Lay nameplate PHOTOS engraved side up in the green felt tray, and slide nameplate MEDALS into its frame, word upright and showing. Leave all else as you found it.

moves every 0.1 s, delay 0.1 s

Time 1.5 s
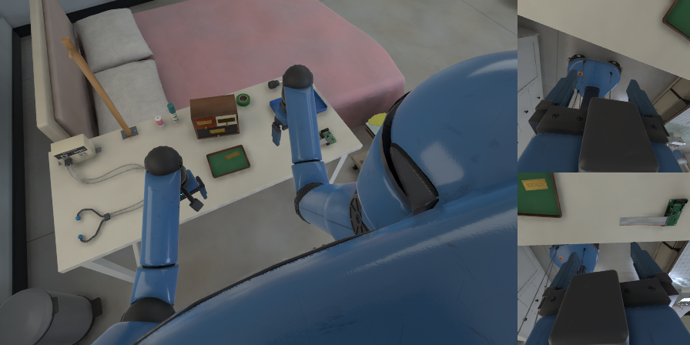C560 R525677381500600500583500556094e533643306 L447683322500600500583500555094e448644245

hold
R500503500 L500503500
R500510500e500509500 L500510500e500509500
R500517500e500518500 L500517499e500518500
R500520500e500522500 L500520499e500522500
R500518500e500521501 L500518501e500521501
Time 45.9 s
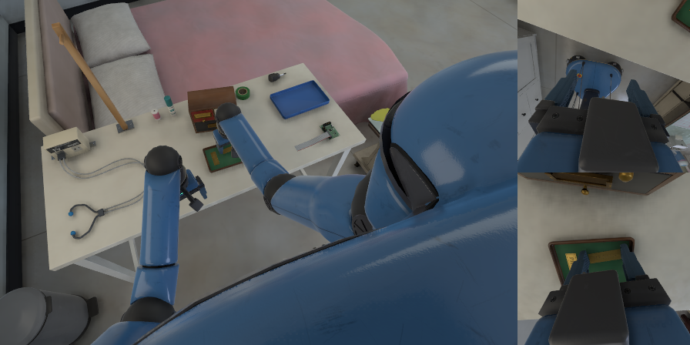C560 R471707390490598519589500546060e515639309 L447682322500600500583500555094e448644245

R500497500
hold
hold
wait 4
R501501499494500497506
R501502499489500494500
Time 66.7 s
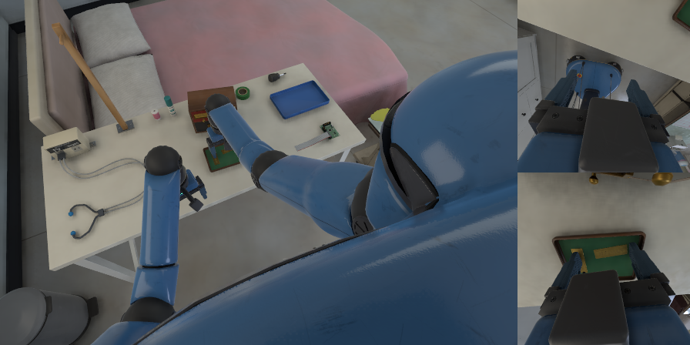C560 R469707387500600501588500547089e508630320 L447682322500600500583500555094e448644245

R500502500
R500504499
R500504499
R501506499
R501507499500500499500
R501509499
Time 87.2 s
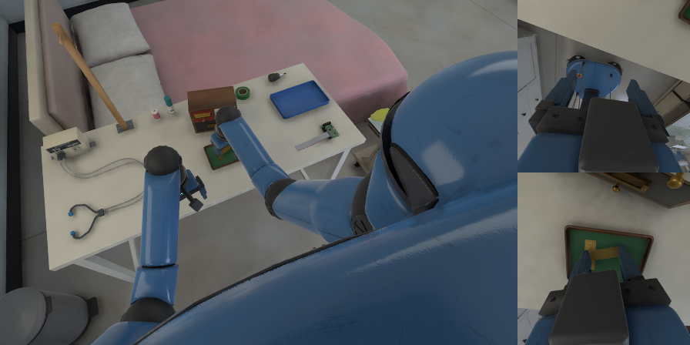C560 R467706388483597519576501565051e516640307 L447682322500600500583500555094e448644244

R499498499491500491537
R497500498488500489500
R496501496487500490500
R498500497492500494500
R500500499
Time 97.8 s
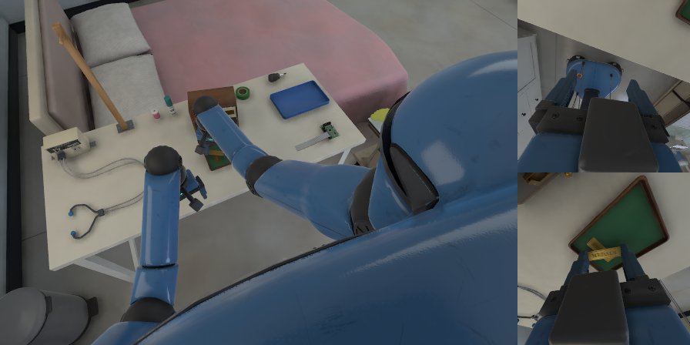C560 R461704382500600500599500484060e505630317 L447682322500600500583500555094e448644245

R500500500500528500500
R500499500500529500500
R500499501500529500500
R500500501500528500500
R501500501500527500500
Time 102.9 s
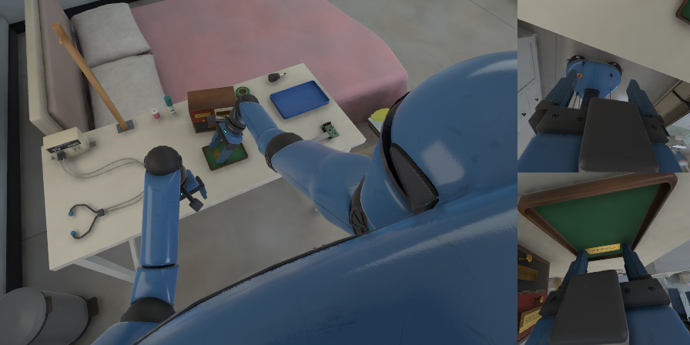C560 R460706382447581474544500410062e516625329 L447682322500600500583500555094e448644245

R500502499500500500496
hold
R500502500500500499496
hold
hold
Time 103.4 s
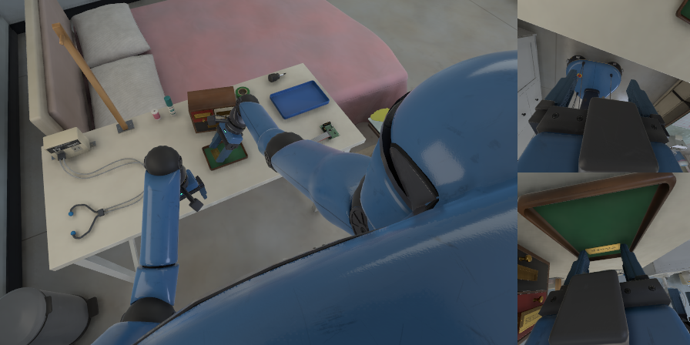C560 R459706382447581474544500410059e515625329 L447682322500600500583500555094e448644245

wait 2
R500500499
R500497499
R500494499
R500491500
R500491499
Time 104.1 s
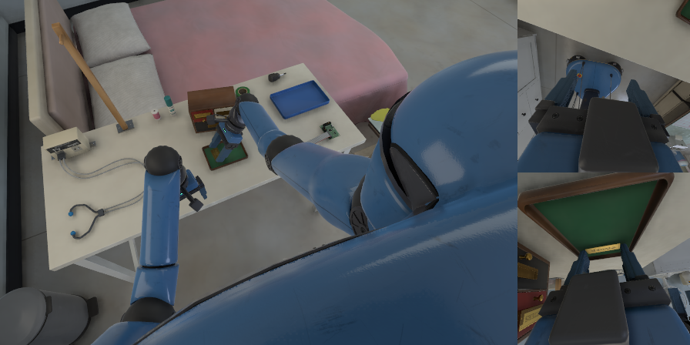C560 R460704381447581474544500410059e516627327 L447682322500600500583500555094e448644244

R500493499
R500496500
hold
hold
hold
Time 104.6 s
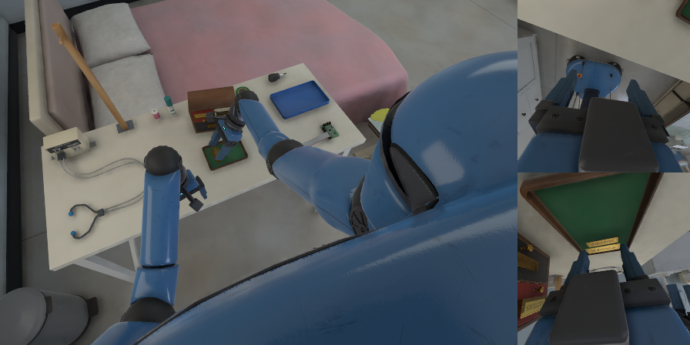C560 R460702382447581474544500410059e517628326 L447682322500600500583500555094e448644245

hold
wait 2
R500493500502499500500
R500487501505498500500
R501486501510495499500
R501487502516492498500
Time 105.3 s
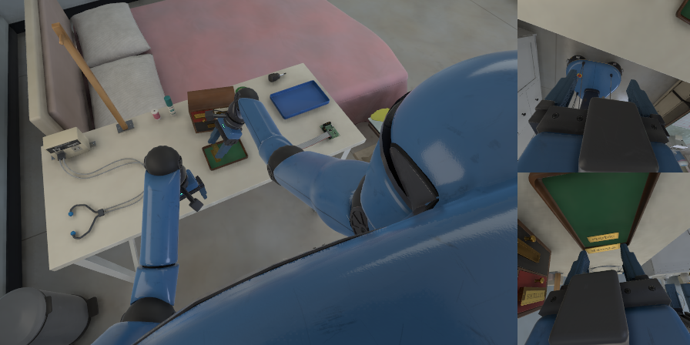C560 R460697382449583479547507412059e518632321 L447682322500600500583500555094e448644244

R500489504522490496500
R500492506526488495500
R500495507528487493500
R500497507528486491500
R501498507528486490500
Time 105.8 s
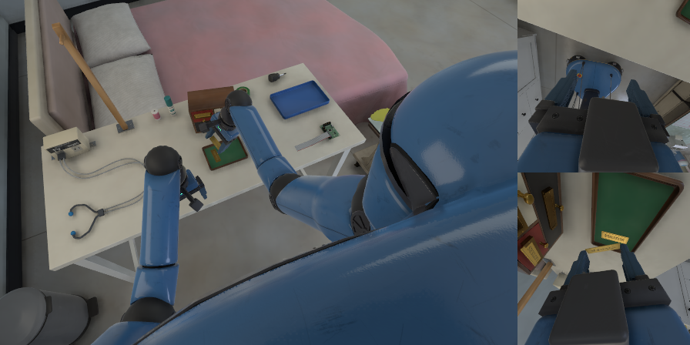C560 R460693386460591511568537437059e518641307 L447682322500600500583500555094e448644245

R502500508528486489500
R502501509528486487500
R501501509527486485500
R501501510526487484500
R502501512525487483500
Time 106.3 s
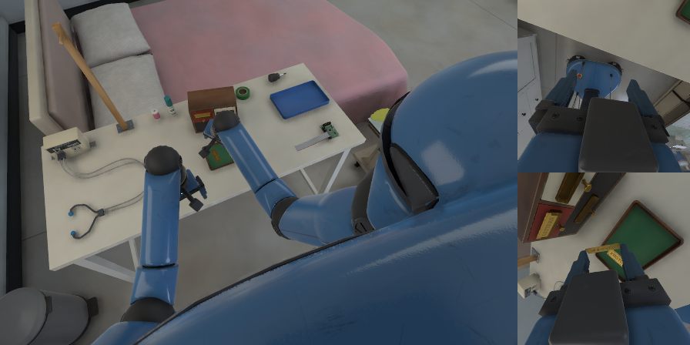C560 R461694391475584548590538480059e519646296 L447682322500600500583500555094e448644245

R502502513525488481500
R502502515524489480500
R501502516522491481500
R501502518520492482500
R500502519516494485500
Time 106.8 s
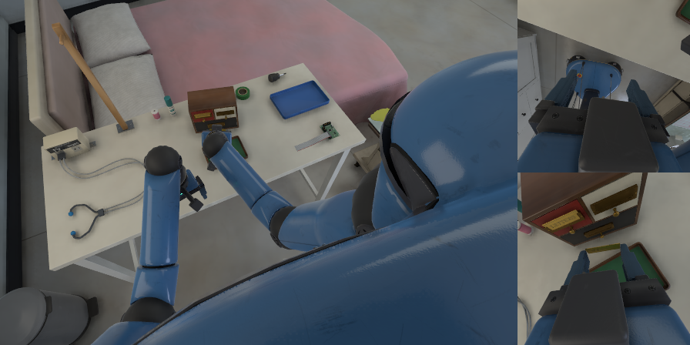C560 R462695399489563577599505510059e518646293 L447682322500600500583500555094e448644245

R499503518512496488500
R499502515507498493500
R500502511503499497500
R500501506
hold
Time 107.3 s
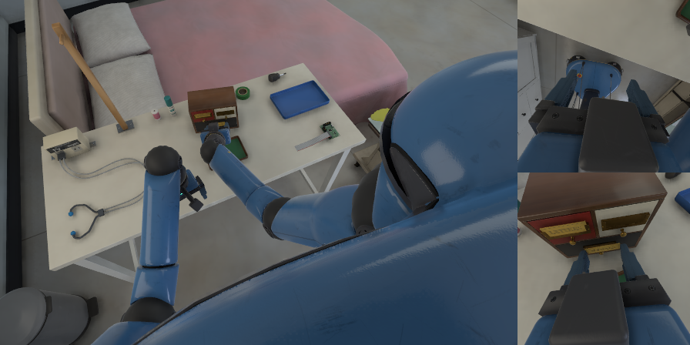C560 R461696406493554584599491514059e514644297 L447682322500600500583500555094e448644245

hold
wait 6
R500499501
R499500504501500500500
R499500506502500500500
R499500505
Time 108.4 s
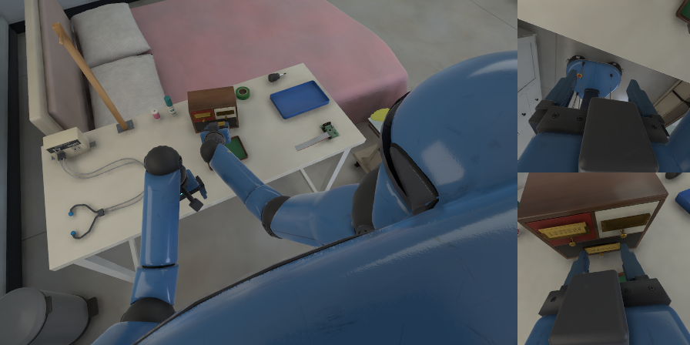C560 R461696408493553585599491514059e513643299 L447682322500600500583500555094e448644245

R499500505501500500500
R500500504
R500500503
hold
R499499501
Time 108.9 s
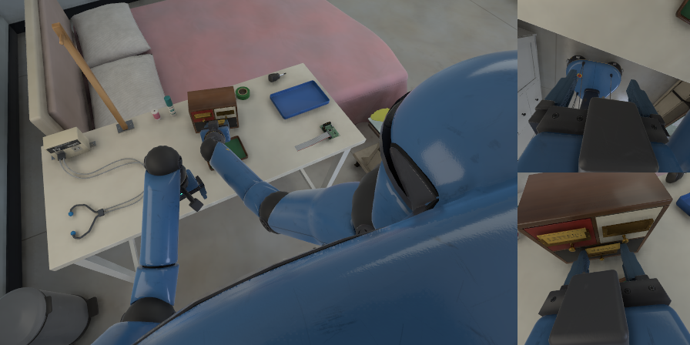C560 R460696410493552585599491514059e512642300 L447682322500600500583500555094e448644245

R497499501
R495499500500499500500
R496500500500497500500
R498500501499497500500
R500500501499498501500
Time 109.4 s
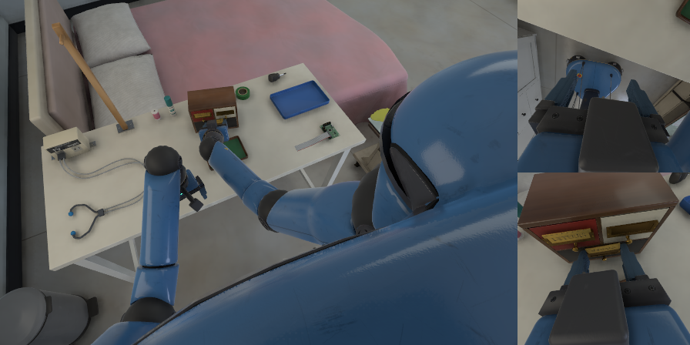C560 R459696410491552585598491516059e512642301 L447682322500600500583500555094e448644245

hold
hold
hold
hold
R500501500498500502500
R500503500497500503500
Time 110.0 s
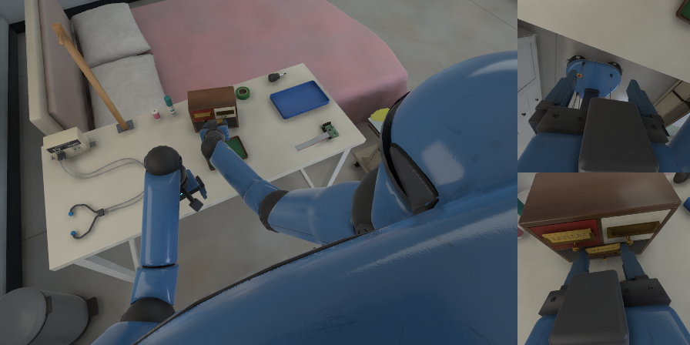C560 R459696410489553584598492518059e512642301 L447682322500600500583500555094e448644245

R501503500498500504500
R501504500498500503500
R501505500498500503500
R500503500
R500501500500500501500
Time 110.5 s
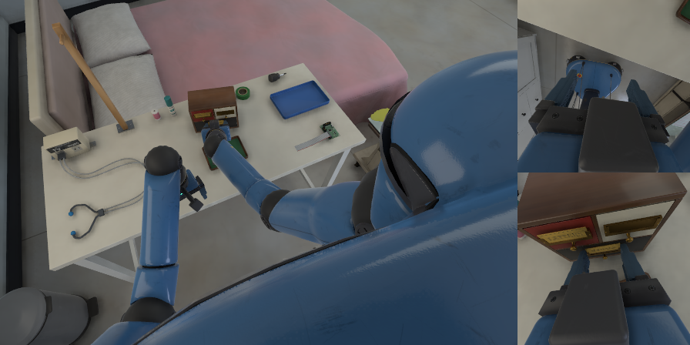C560 R459698410486556582598499518059e513642301 L447682322500600500583500555094e448644245

hold
hold
R500500500500500500510
R500500500500500500508
hold
hold
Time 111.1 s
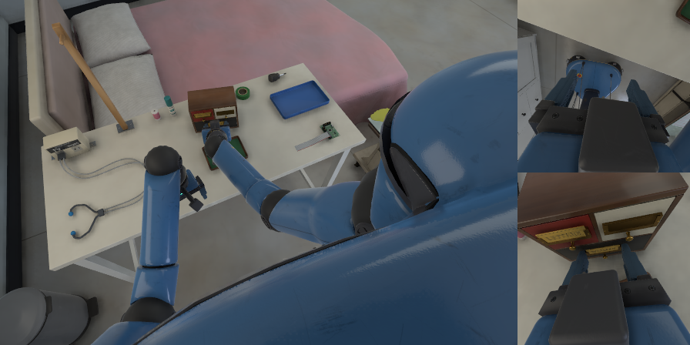C560 R459699410485555582598499518069e513642301 L447682322500600500583500555094e448644245

R500499498
R501498495
R502497490
R502495486
R503493482
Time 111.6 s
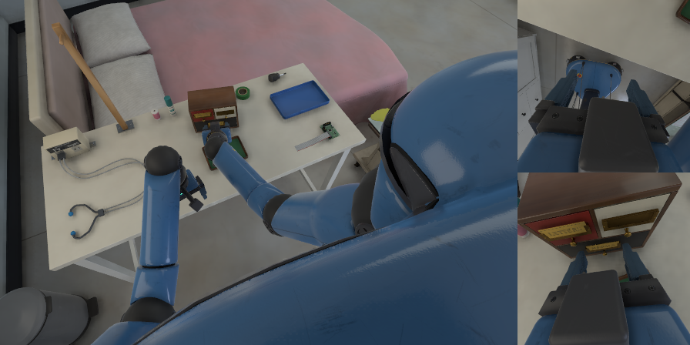C560 R460698407485555582598499518067e514643299 L447682322500600500583500555094e448644245

R504489477
R505487476
R504487479
R503489483
R502492488
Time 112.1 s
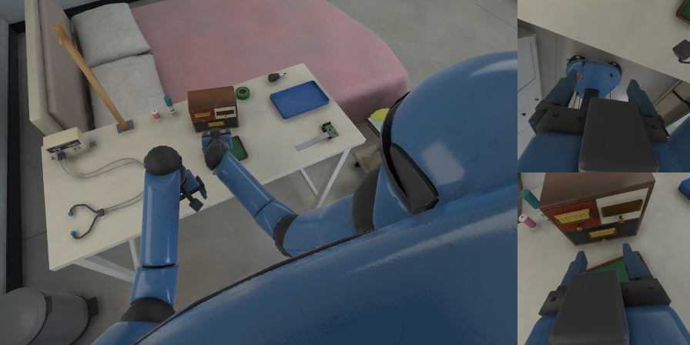C560 R462691395485555582598500518067e522648287 L447682322500600500583500555094e448644245

R501495493
hold
hold
hold
R500499500
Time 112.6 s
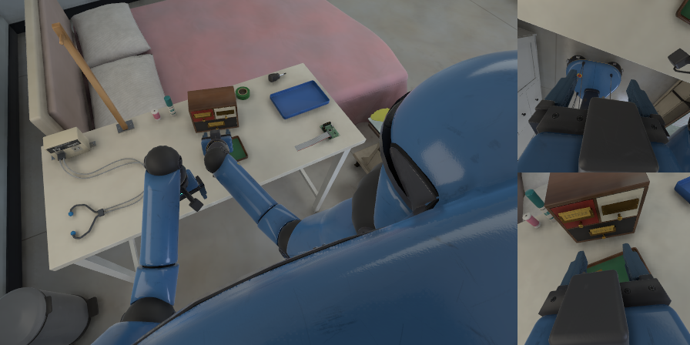C560 R462690393485555582598499518067e523649285 L447682322500600500583500555094e448644245

hold
hold
hold
hold
hold
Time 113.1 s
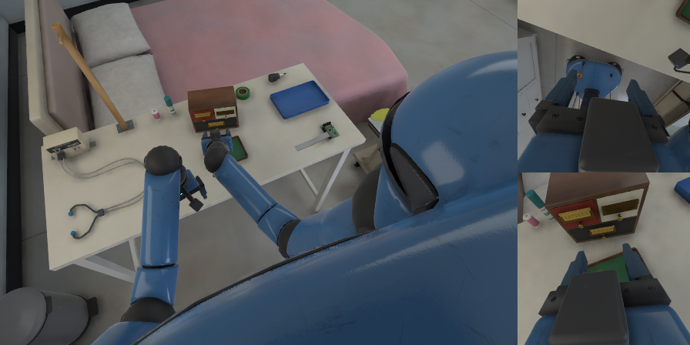C560 R462690393485555582598499518067e523649285 L447682322500600500583500555094e448644245

hold
hold
hold
hold
hold
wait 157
done
